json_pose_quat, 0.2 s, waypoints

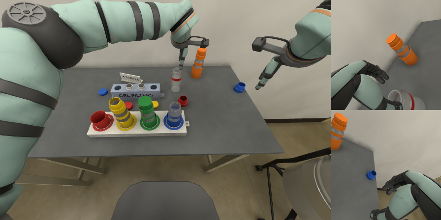R 451 -315 208, 0 1 -100, 76 -65 -1, 44, tips 13 11 104, 18 67 105, 4 67 105. L 632 -83 165, 0 0 -100, -98 18 0, 51, tips 13 -8 104, 18 -71 106, 3 -71 105. Base. Head 0 43. Camera 174 -13 440, 59 1 -81, 0 -100 -1
{"right": {"position": [0.451, -0.315, 0.208], "rotation": [0.004, -0.907, -0.421, -0.002], "gripper": 0.044, "thumb": [0.013, 0.011, 0.104], "index": [0.018, 0.067, 0.105], "middle": [0.004, 0.067, 0.105]}, "left": {"position": [0.632, -0.083, 0.165], "rotation": [0.000, -0.641, 0.767, 0.003], "gripper": 0.051, "thumb": [0.013, -0.008, 0.104], "index": [0.018, -0.071, 0.106], "middle": [0.003, -0.071, 0.105]}, "base": [0.000, 0.000, 0.000], "head": [-0.001, 0.751]}

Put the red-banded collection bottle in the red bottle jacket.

{"right": {"position": [0.451, -0.306, 0.211], "rotation": [0.001, -0.907, -0.421, 0.000]}, "left": {"position": [0.632, -0.075, 0.165], "rotation": [-0.002, -0.641, 0.767, 0.000], "thumb": [0.013, -0.007, 0.104], "middle": [0.003, -0.070, 0.105]}, "base": [0.000, 0.002, 0.000], "head": [0.000, 0.751]}
